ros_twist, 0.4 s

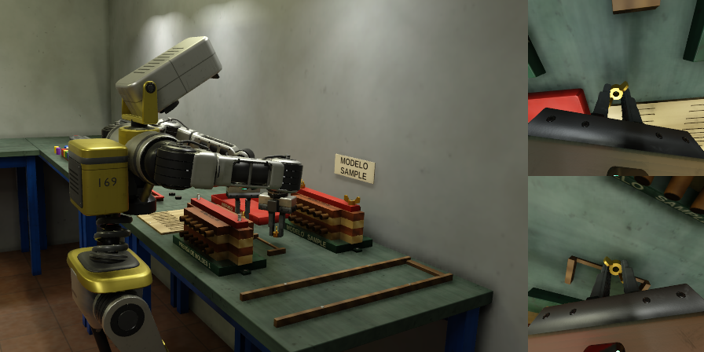R 491 24 899, 0 0 -100, 56 -83 0, 20. L 476 218 901, 0 1 -100, -95 32 0, 20. Base. Camera -404 -1316 1400, 52 83 -19, 85 -53 3

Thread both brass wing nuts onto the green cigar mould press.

right_twist: {linear: {x: -0.148, y: -0.094, z: 0.163}, angular: {x: 0.01, y: -0.02, z: 0.25}}
right_gripper: {position: 0.015}
left_twist: {linear: {x: -0.168, y: -0.054, z: 0.184}, angular: {x: -0.01, y: 0.00, z: 0.27}}
left_gripper: {position: 0.015}
cmd_vel: {linear: {x: 0.000, y: 0.000}, angular: {z: 0.000}}
